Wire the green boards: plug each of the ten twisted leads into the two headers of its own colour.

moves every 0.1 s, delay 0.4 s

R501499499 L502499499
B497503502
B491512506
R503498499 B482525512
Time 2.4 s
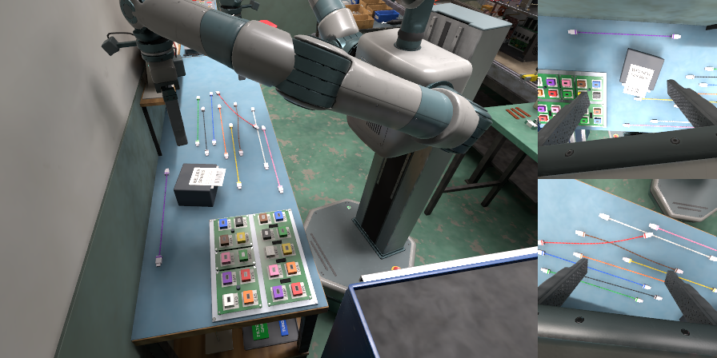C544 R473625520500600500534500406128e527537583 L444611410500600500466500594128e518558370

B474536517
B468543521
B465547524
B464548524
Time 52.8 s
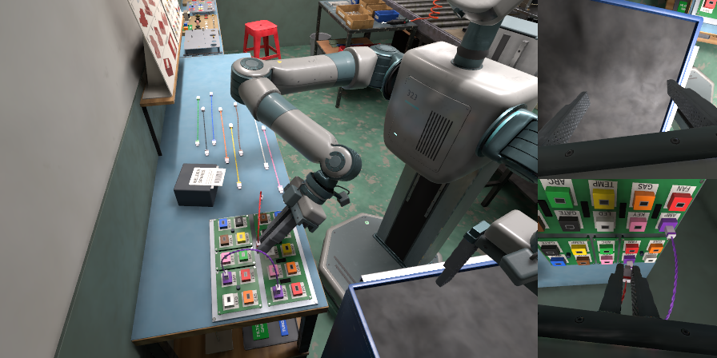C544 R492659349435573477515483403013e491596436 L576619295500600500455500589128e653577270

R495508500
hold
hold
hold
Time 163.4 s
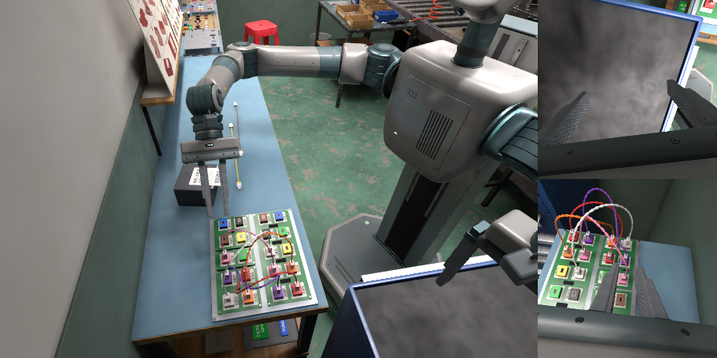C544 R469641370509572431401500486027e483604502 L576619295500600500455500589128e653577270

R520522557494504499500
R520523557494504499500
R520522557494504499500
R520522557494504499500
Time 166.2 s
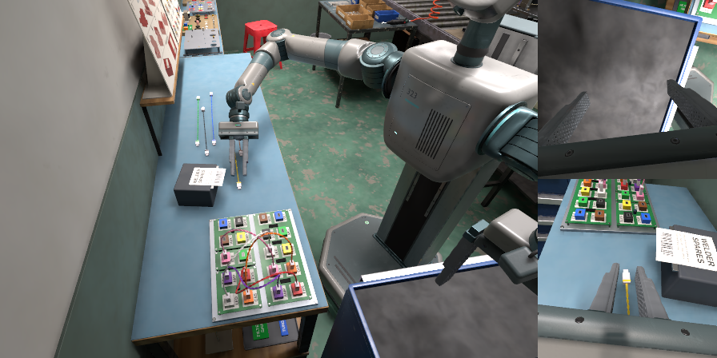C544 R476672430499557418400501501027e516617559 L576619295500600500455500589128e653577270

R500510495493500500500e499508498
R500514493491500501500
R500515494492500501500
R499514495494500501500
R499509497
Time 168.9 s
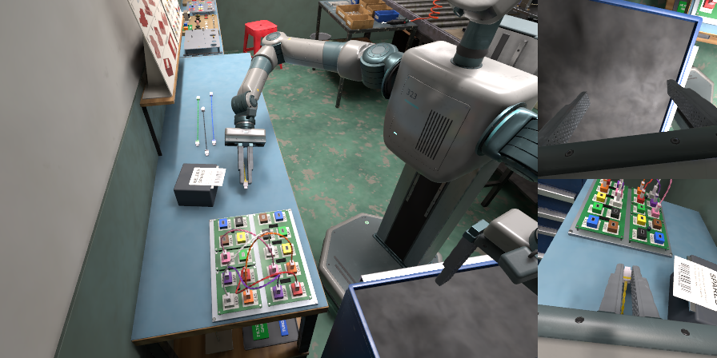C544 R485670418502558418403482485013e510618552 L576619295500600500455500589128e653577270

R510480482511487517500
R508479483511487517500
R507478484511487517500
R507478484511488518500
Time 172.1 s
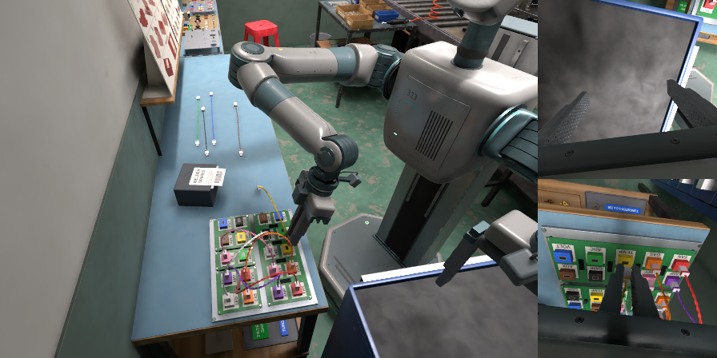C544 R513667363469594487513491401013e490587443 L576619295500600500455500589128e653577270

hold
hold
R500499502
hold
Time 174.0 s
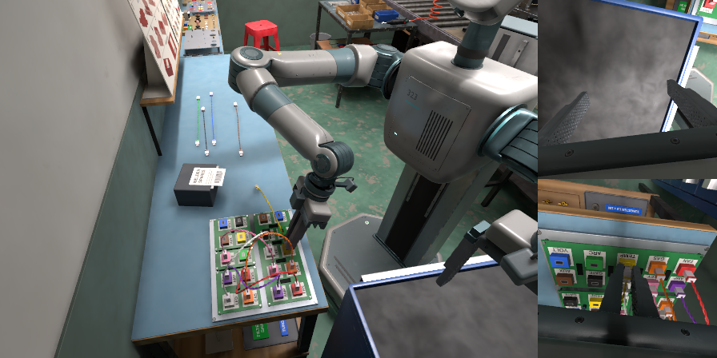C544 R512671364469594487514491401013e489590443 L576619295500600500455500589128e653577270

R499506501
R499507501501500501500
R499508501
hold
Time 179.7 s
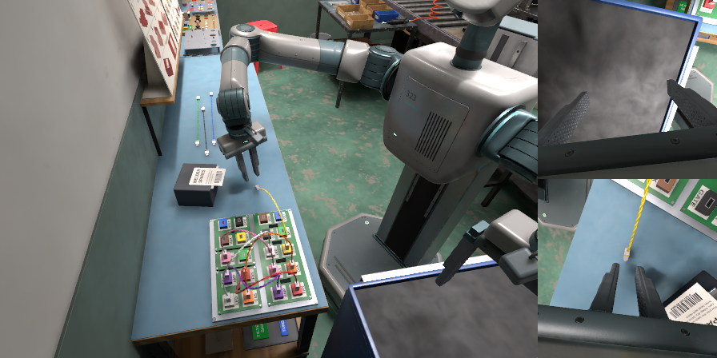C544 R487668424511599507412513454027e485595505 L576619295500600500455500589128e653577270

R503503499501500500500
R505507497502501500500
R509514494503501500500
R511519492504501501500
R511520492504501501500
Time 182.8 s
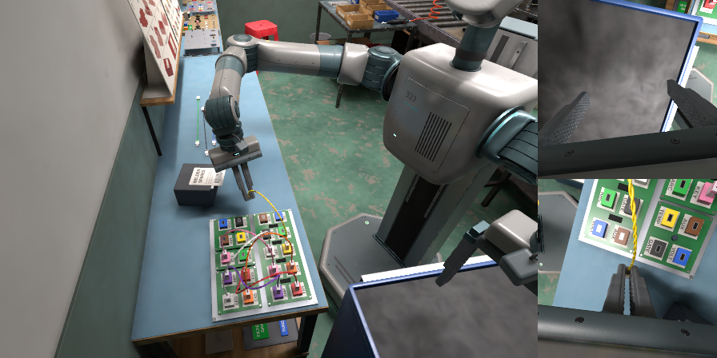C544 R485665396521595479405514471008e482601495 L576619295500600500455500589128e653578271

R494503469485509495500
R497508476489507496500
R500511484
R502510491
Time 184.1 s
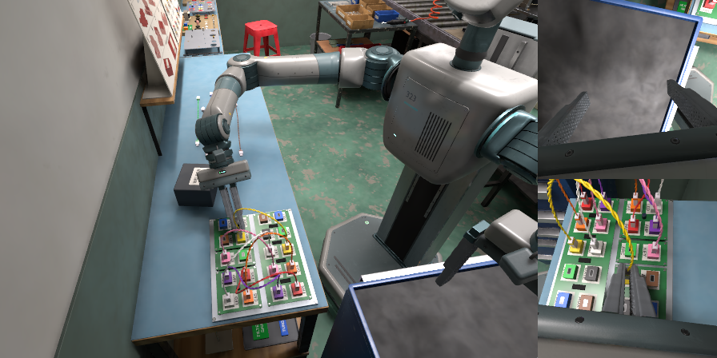C544 R480667372522579443402517487008e483615495 L576619295500600500455500589128e653578270

R498503496500500501500
R499503496498500504500
R501503498494500508500
R501502499491501512500
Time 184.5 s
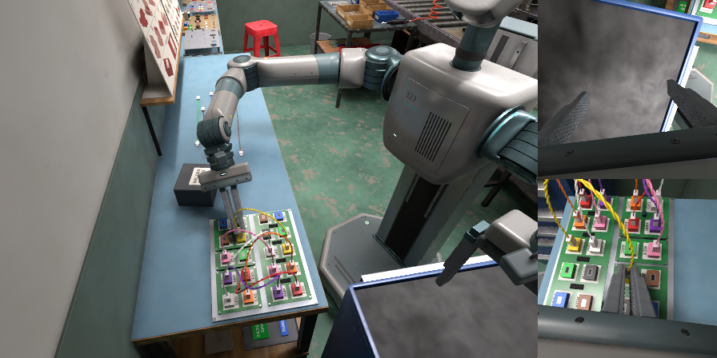C544 R480669372521579442402516487008e483616495 L576619295500600500455500589128e653578270

R501502500490500513500
R501504500
R501506499497500505500
R501507499
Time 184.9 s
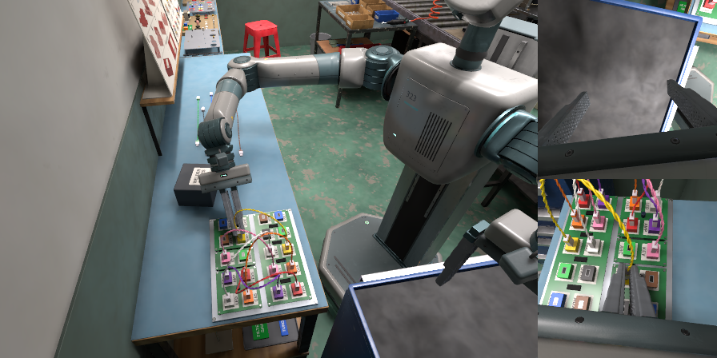C544 R480670372517578440402511486008e483617497 L576619295500600500455500589128e653578271

R501508500
hold
R501508500
hold
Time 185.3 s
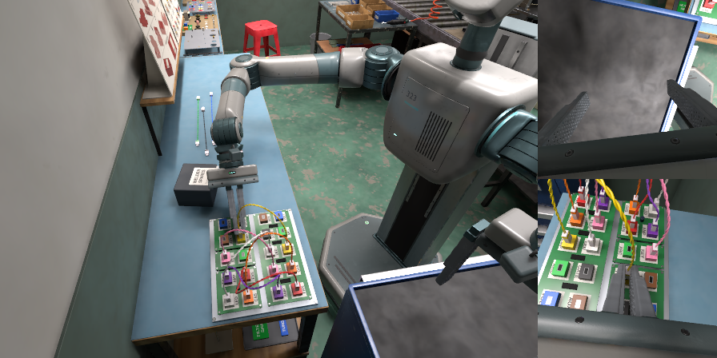C544 R480670372510575434401500486008e484617501 L576619295500600500455500589128e653578271

hold
R501511499
R501515498
R501516498502500500500
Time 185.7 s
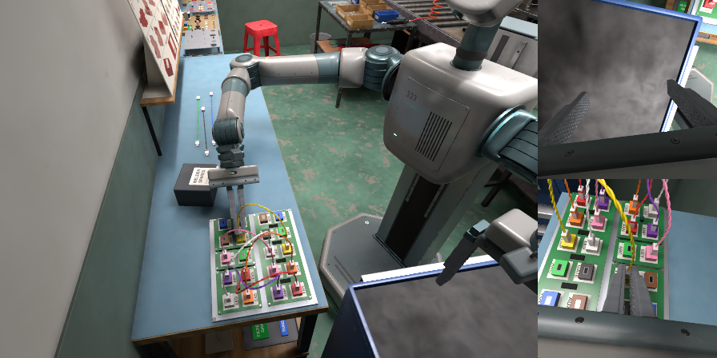C544 R480670372509574434401500486008e484618501 L576619295500600500455500589128e653578270

R501516498
R501508499501500500500
R500504500
R500501501
R500499501500500500500
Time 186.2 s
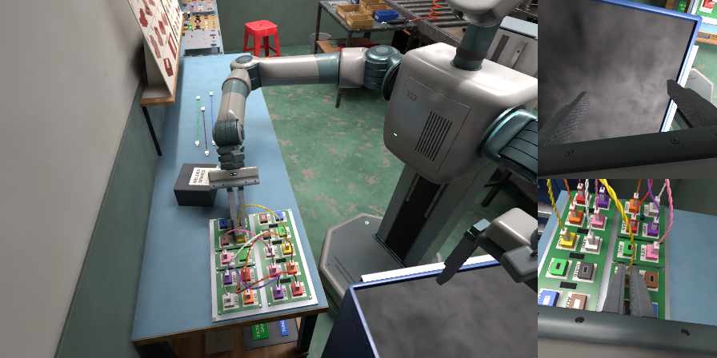C544 R480671372509574433401500486008e484619501 L576619295500600500455500589128e652578270

R500498501
hold
hold
R500498501500500500513
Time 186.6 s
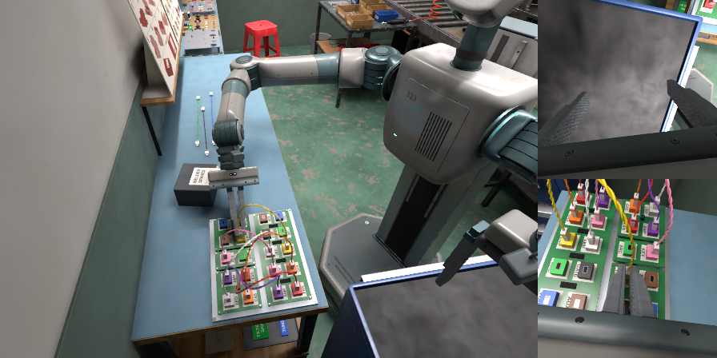C544 R480671372510574434401500486008e484619501 L576619295500600500455500589128e653578270

hold
hold
hold
R501499501
R501496504
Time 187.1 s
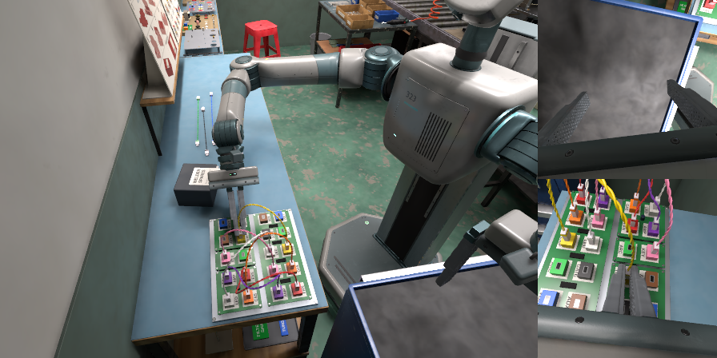C544 R480671372510574433401500486021e484619502 L576619295500600500455500589128e653578270

R500493508500501501506
R497486518499501501500
R493480528498501500500
R487475541497502500500e510491542
R482474551496503499500e514491550
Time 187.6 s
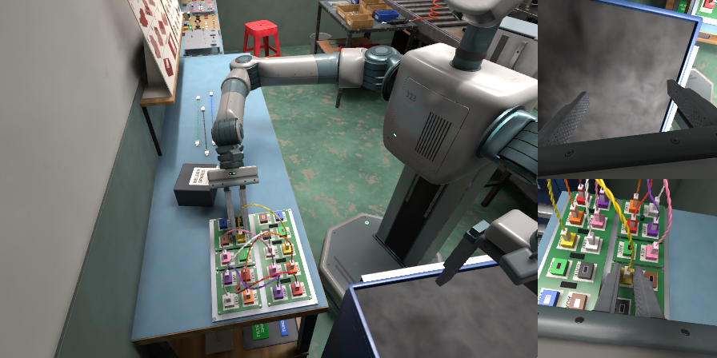C544 R480670373509574434401500486028e484618502 L576619295500600500455500589128e653578270

R479475558495505499500e519492557
R478477561494505499500e523496558
R477477561494505500500e526496557
R477478561494505500500
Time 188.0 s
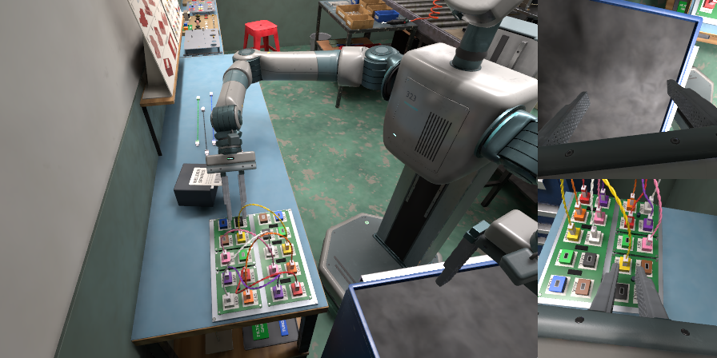C544 R477663385507572431401499488027e487615515 L576619295500600500455500589128e653578270

R477478561494505500500
R477480561495505499500
R476488559495505499500
R476498556496504500500
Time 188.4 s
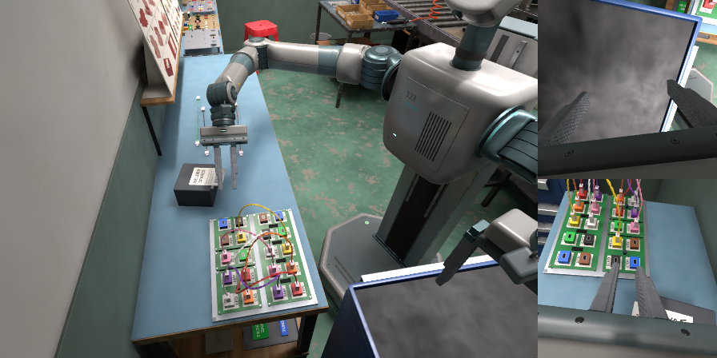C544 R469655405503567426400499494027e497613535 L576619295500600500455500589128e653578270

R476515552497503500500
R475528549
R475539546
R475543545499500500500
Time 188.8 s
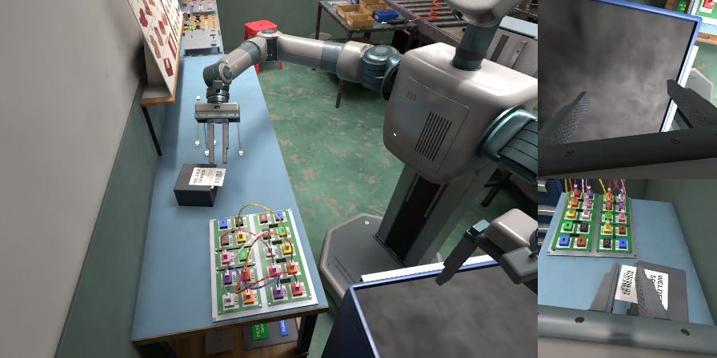C544 R461651426499563422400499500027e507613550 L576619295500600500455500589128e653578270

R475544545
R475542546499501500500
R476534548e506506505
R476523551499502500500e505501505
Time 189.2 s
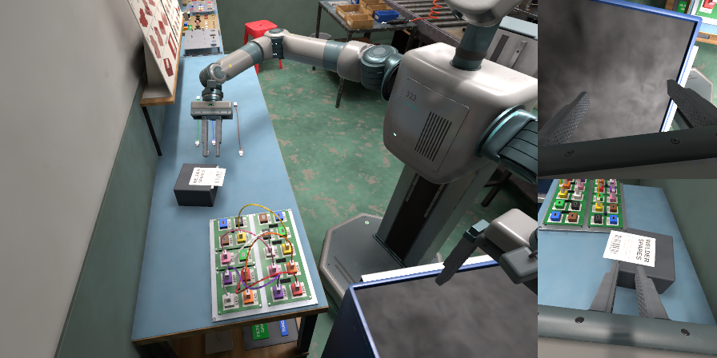C544 R453662442498561421400500502027e513616556 L576619295500600500455500589128e653578270

R477507555
R478493558499502500500
R479484560498502500500
R479482559498503500500
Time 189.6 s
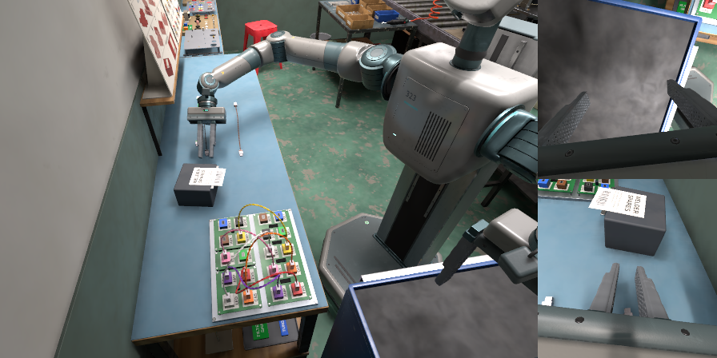C544 R445675458498560420400500503027e516618559 L576619295500600500455500589128e653578270

R482487549
R486494537499502500500
R491502520
R495506508
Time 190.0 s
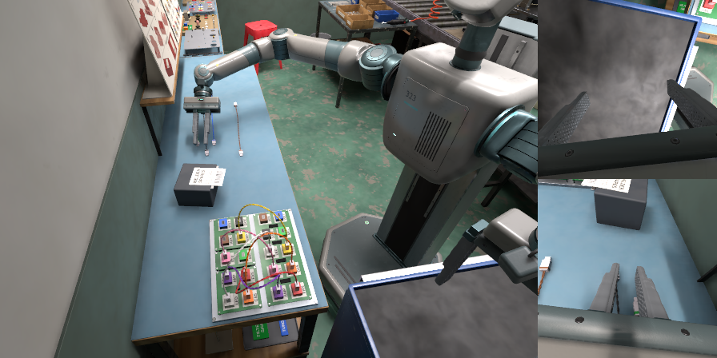C544 R437671479496558419400500505027e519616562 L576619295500600500455500589128e653578270

R499506501
hold
R501500499
hold
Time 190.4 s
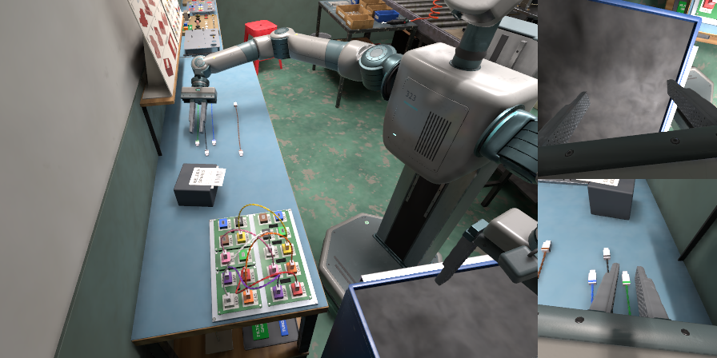C544 R433671488495557418400500507027e519617561 L576619295500600500455500589128e653578270

hold
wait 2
R502499498
hold
hold
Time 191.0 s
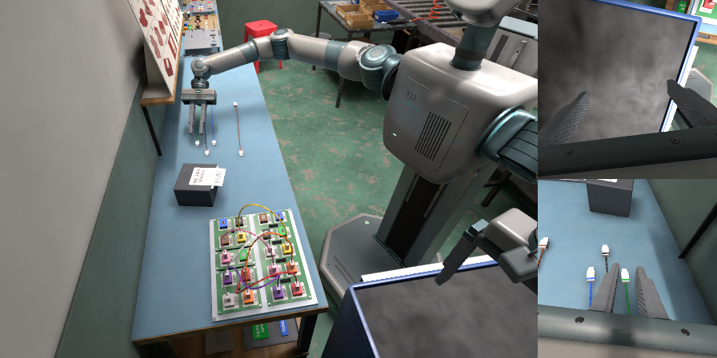C544 R433672488495557418400500507027e519617561 L576619295500600500455500589128e653578270

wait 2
R501503498499499501500
R501508496499498501500
R500514493
R500517493500498500500
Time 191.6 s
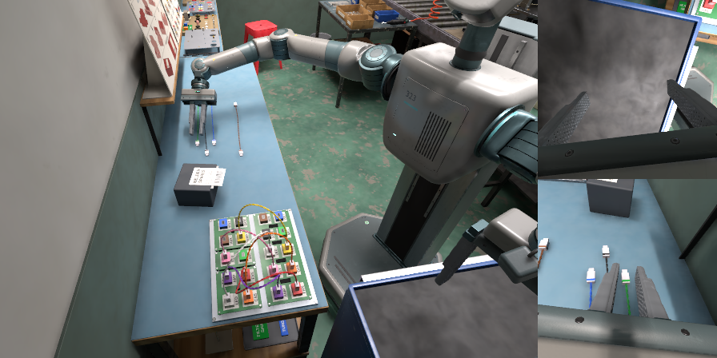C544 R433672488495557418400500507027e519617561 L576619295500600500455500589128e653578270

R500515494
R501510496
R501504498
hold
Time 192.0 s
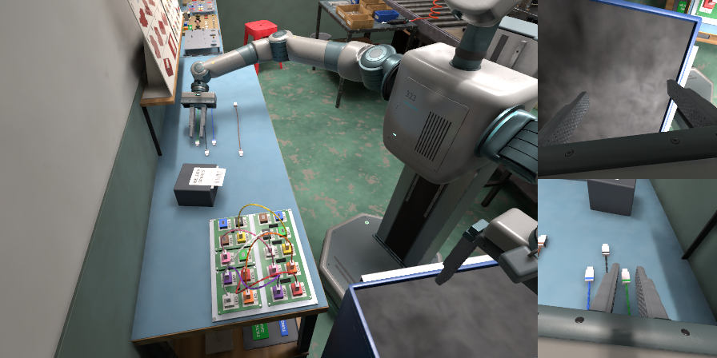C544 R433676486496557418400500505027e517619559 L576619295500600500455500589128e653578270

hold
R501499500500499500473
hold
hold
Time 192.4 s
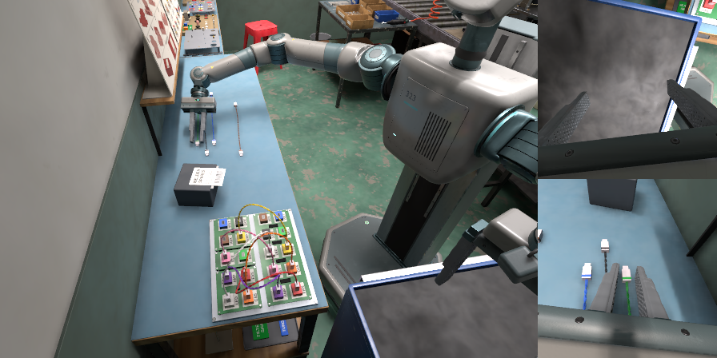C544 R433679485497557418400500504027e516620558 L576619295500600500455500589128e653578270

hold
hold
hold
R502494500
R504488500501500501500
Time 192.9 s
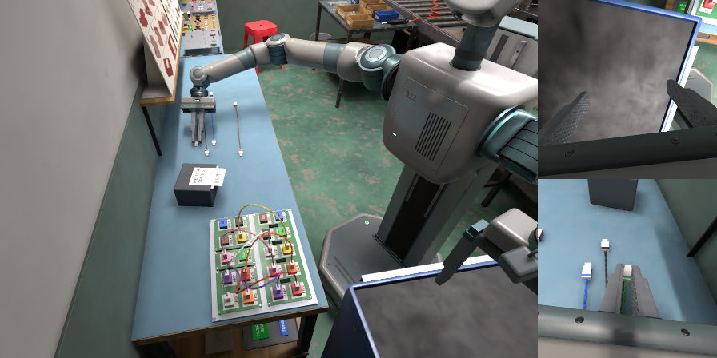C544 R433679485497557418400500503013e516621558 L576619295500600500455500589128e653578270

R512479499502498503500
R522473497504496506500
R537470495507492510500
R549470494509490514500
R557470493510488516500
R561471493510487517500
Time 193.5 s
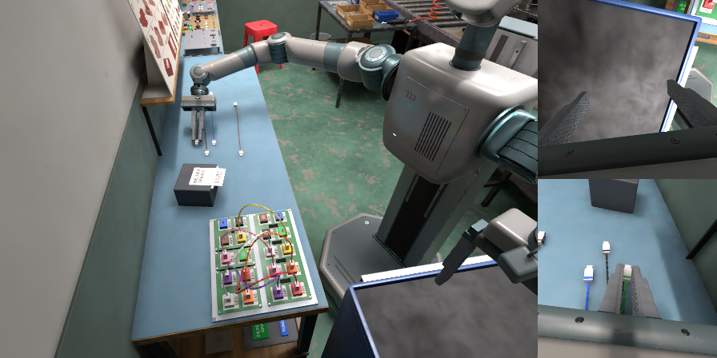C544 R435675485497558419400498502013e519617561 L575619295500600500455500589128e653578270

R563471493511486517500
R562472492511486517500
R556472488511486517500
R548473483511486517500
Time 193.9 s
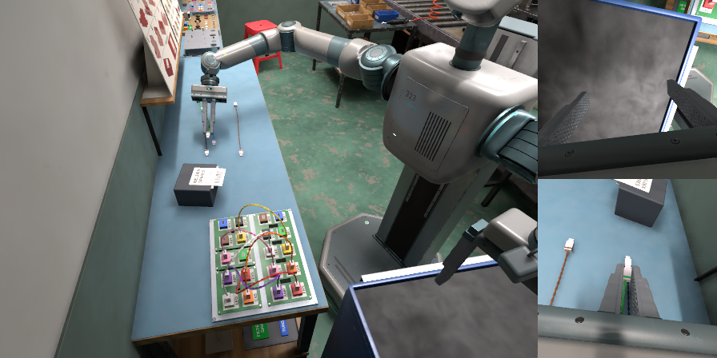C544 R451666482496566425402482490013e531608571 L576619295500600500455500589128e653578270

R532474474511486517500
R518475466511486517500
R505476458511487517500
R498476454511487517500
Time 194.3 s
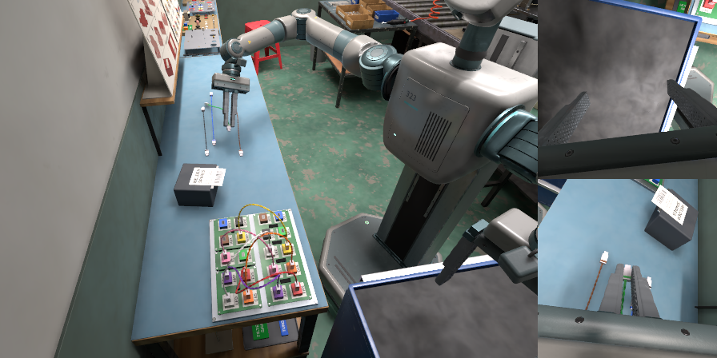C544 R470656479492575434410466472013e542602577 L576619295500600500455500589128e653578270

R495476452511487517500e445515463 Le499500500
R495476452511487518500
R495475451511487518500
R495475452511487518500
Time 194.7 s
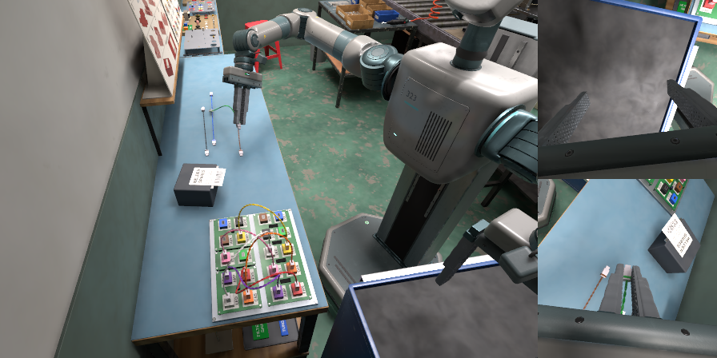C544 R476648467487581443424455453013e533605572 L576619295500600500455500589128e652578270

R495476451511487518500
R495476452511487518500
R495476452511487518500
R495476452511487518500
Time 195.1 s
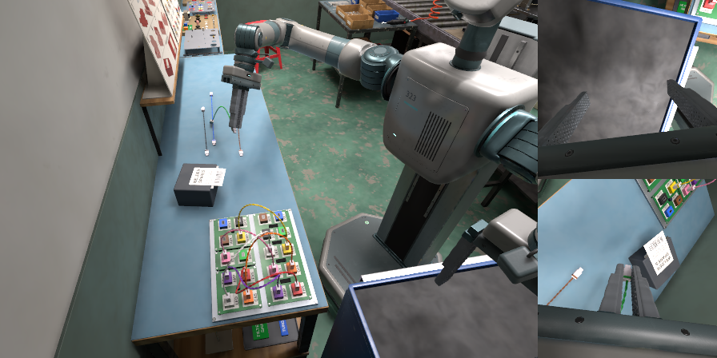C544 R474640450478585452443449436013e514608557 L576619295500600500455500589128e652578270

R495476452511487518500
R495476452511488518500
R496476452511488518500e475478438
R496476452511487518500e480476439
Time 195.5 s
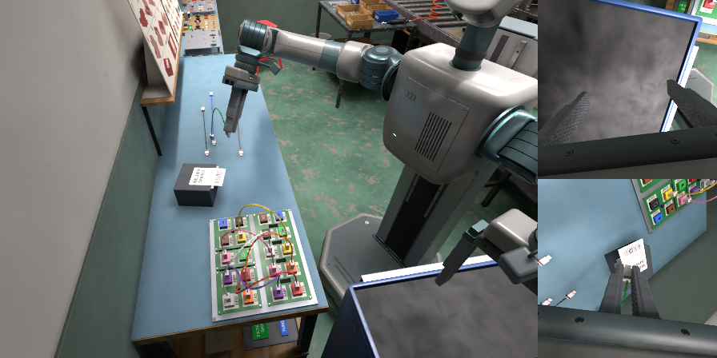C544 R471632434467585459465449421013e497606537 L576619295500600500455500589128e653578270

R495475453511487518500e484477441
R496477454511487518500
R502484457510489516500
R510493462508490514500
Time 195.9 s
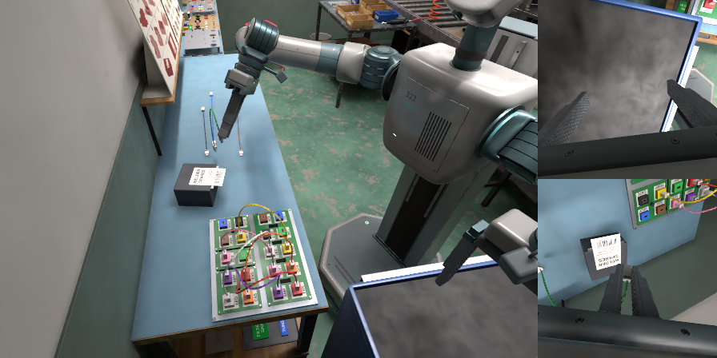C544 R469625417456583465487456411013e488600516 L576619295500600500455500589128e653578271

R524508470506493509500
R537522477503496506500e497495467
R547534483e498496469
R552539487e500492468
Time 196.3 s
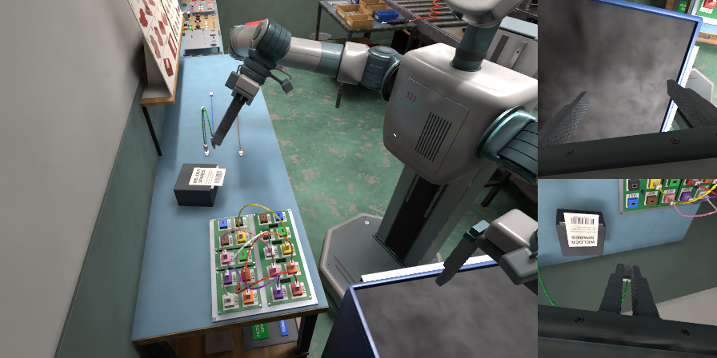C544 R468618402445577469508468406013e484593498 L576619295500600500455500589128e653578271

R554542488e500493465
R555542488e502486460
R555543488e504484454
R554543489e507484448
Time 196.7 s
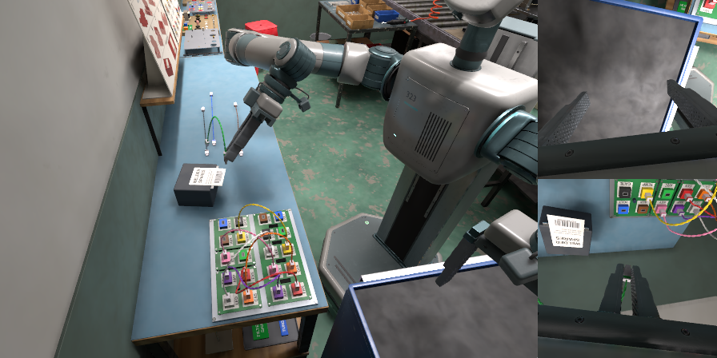C544 R480626393440574470515473405013e482592486 L576619295500600500455500589128e653578271

R552542489501499498500e511485444
R547540488503499497500e511493445
R535535487506499494500
R522532486510499490500
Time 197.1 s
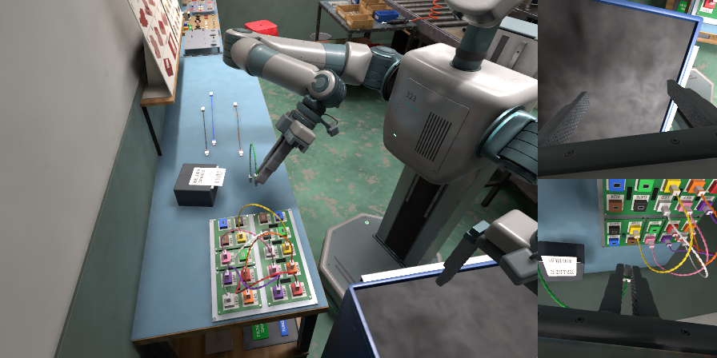C544 R498640388440574469515472405013e484586471 L576619295500600500455500589128e653578271

R507527485513499488500
R498524486514498487500
R494523488511498489500
R493522491508499491500
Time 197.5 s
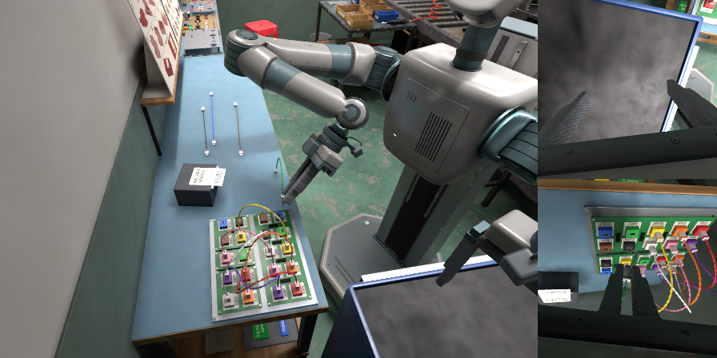C544 R512654383444578472515476404013e487586454 L576619295500600500455500589128e653578271

R494518494
R496514498
R498508500
hold
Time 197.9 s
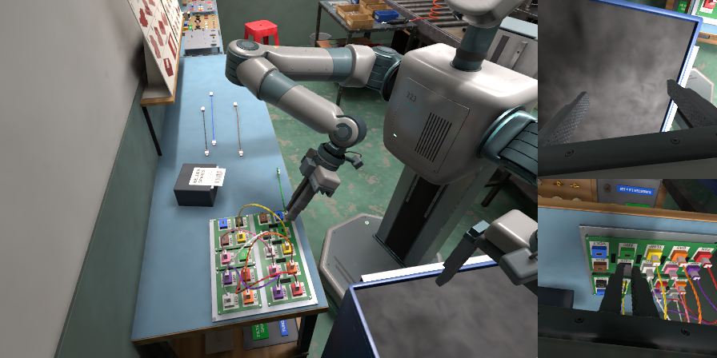C544 R512663378456588484514489402013e486590452 L576619295500600500455500589128e653578271

hold
hold
hold
hold
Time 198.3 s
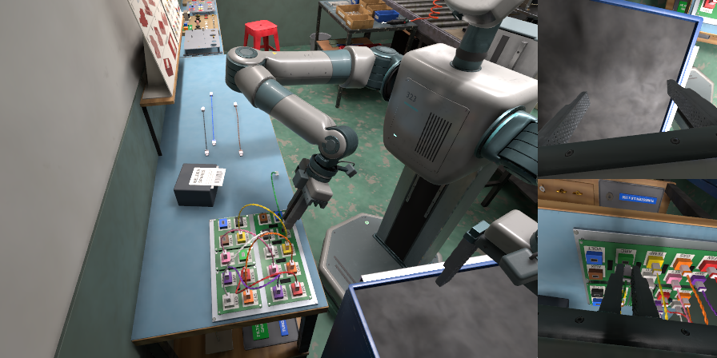C544 R510668377459590486513491401013e486593452 L576619295500600500455500589128e653578271

R500499502
hold
hold
R500499502
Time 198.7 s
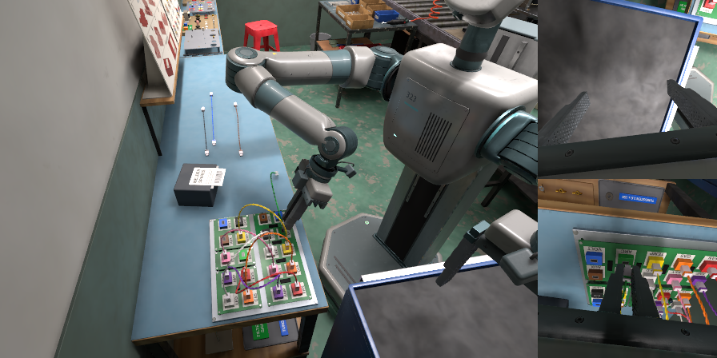C544 R510668377459590486513491401013e486593452 L576619295500600500455500589128e653578271

hold
hold
R500502501
R500506500501499500500
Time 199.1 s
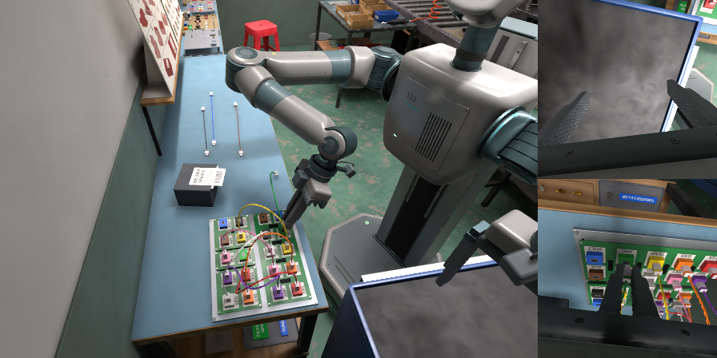C544 R510668377459590486513491401013e486593452 L576619295500600500455500589128e653578271

R500508500501499499500
R499508501
R498505504
R496503506500500501500
R497503506502500505500
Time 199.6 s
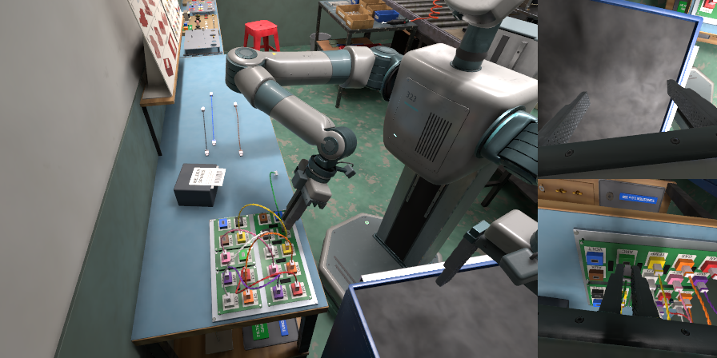C544 R510669377459590486514491401013e486594452 L576619295500600500455500589128e653578271

R498503504504501510500
R499502503505501514500
R500502502505501514500
R499504502504500510500
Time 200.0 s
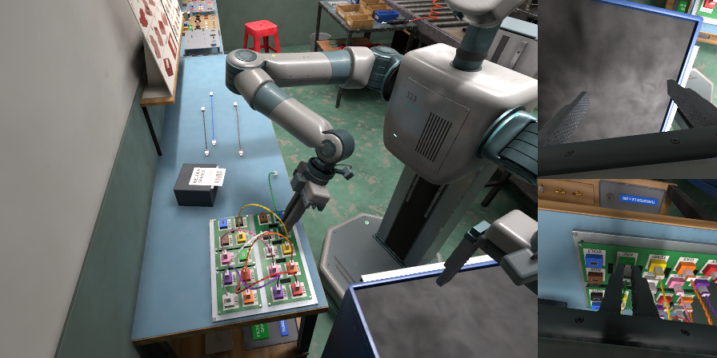C544 R510670377459590486514491401013e486595452 L576619295500600500455500589128e653578271

R499506501
R499507501
R499507501
hold
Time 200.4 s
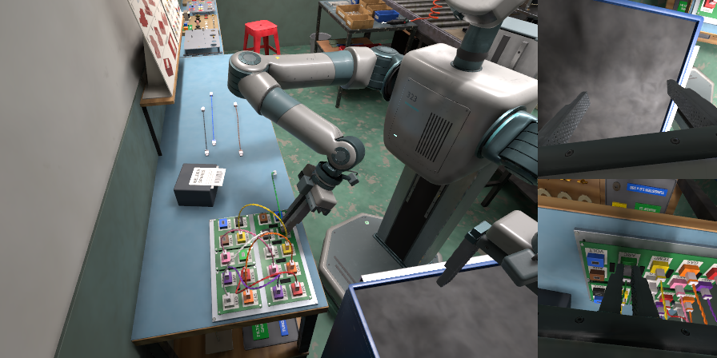C544 R510671377447584490515498401013e489594443 L576619294500600500455500589128e652578271

hold
hold
hold
hold
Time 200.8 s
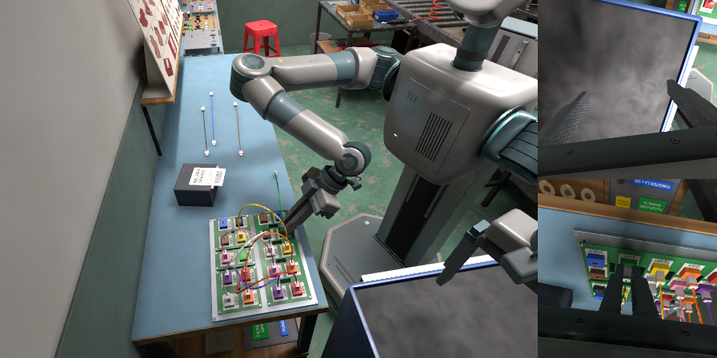C544 R510672377444583491515500401013e490594441 L576619295500600500455500589128e652578271

R498507501
R498510501
R498512501500500499500
hold
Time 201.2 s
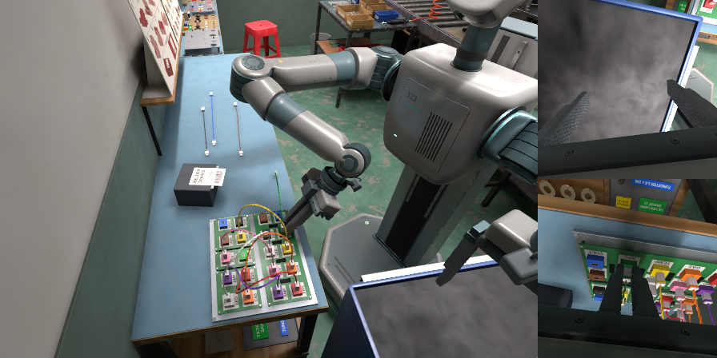C544 R510672377444583492515500401013e490594441 L576619295500600500455500589128e652578271

R498508502
R499503502501500499500
R500500502
R500498502
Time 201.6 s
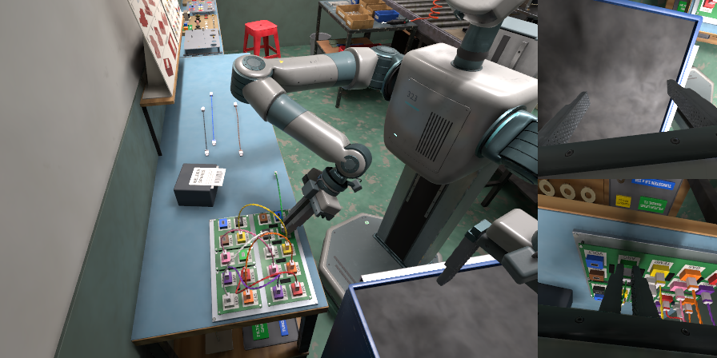C544 R510672377443582491515500401013e490595440 L576619295500600500455500589128e652578271

R501498502500500500500
hold
hold
hold
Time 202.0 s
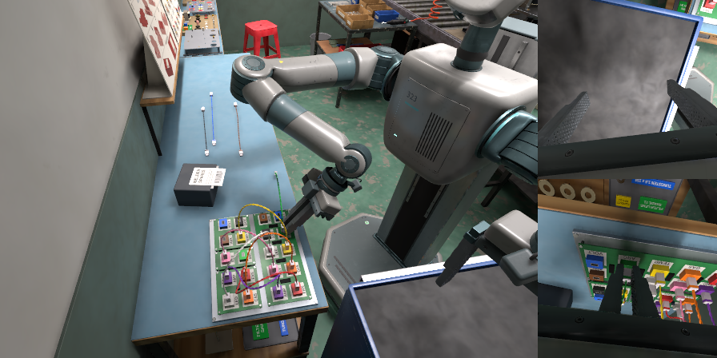C544 R510672377444582492515500401013e490594440 L576619294500600500455500589128e652578271

R500498502500501500511
hold
hold
R501499501
